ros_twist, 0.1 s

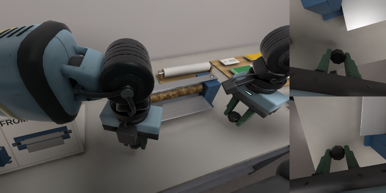R 366 -347 65, 1 0 -100, 99 15 1, 32. L 368 -46 73, 0 0 -100, -48 -88 0, 32. Base. Head -16 45. Camera 207 -23 390, 68 -20 -70, -28 -96 0

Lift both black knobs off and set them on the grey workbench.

right_twist: {linear: {x: -0.030, y: 0.000, z: -0.084}, angular: {x: 0.00, y: 0.00, z: -0.30}}
right_gripper: {position: 0.022}
left_twist: {linear: {x: -0.039, y: -0.001, z: -0.096}, angular: {x: 0.01, y: 0.00, z: -0.49}}
left_gripper: {position: 0.022}
cmd_vel: {linear: {x: 0.000, y: 0.000}, angular: {z: 0.00}}
head: {pan: 0.00, tilt: 0.00}
